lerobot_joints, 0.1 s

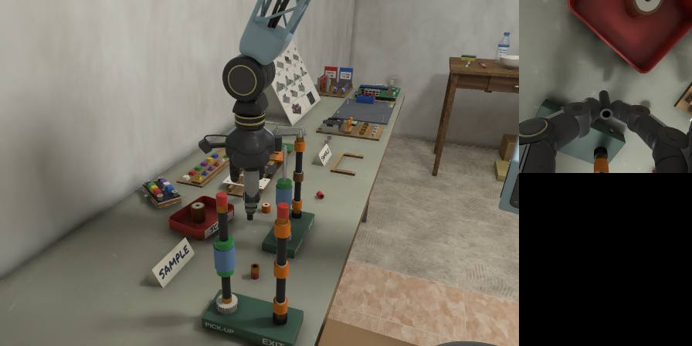R joints -32 41 -10 113 8 26 67, 623 232 73, 4 -4 -100, 64 -77 6, 8, tips 0 -16 176, 30 107 171, 0 15 178, -30 110 168. Torso joints 528. Camera 180 830 499, 51 -74 -43, -82 -57 0
{"j1.pos": -32.0, "j2.pos": 40.6, "j3.pos": -10.2, "j4.pos": 113.0, "j5.pos": 8.1, "j6.pos": 25.7, "j7.pos": 67.2, "grip.pos": 5, "thumb_x.pos": 0.0, "thumb_y.pos": -16.4, "thumb_z.pos": 175.5, "index_x.pos": 30.3, "index_y.pos": 106.9, "index_z.pos": 171.0, "middle_x.pos": 0.0, "middle_y.pos": 14.6, "middle_z.pos": 177.7, "ring_x.pos": -30.3, "ring_y.pos": 110.2, "ring_z.pos": 168.3, "t1.pos": 527.8}

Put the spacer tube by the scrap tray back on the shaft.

{"j1.pos": -33.2, "j2.pos": 35.6, "j3.pos": -11.7, "j4.pos": 113.2, "j5.pos": 7.2, "j6.pos": 30.7, "j7.pos": 67.7, "grip.pos": 0, "thumb_x.pos": 0.0, "thumb_y.pos": -8.0, "thumb_z.pos": 172.0, "index_x.pos": 30.3, "index_y.pos": 107.9, "index_z.pos": 170.0, "middle_x.pos": 0.0, "middle_y.pos": 0.6, "middle_z.pos": 172.2, "ring_x.pos": -30.3, "ring_y.pos": 102.2, "ring_z.pos": 173.3, "t1.pos": 527.9}
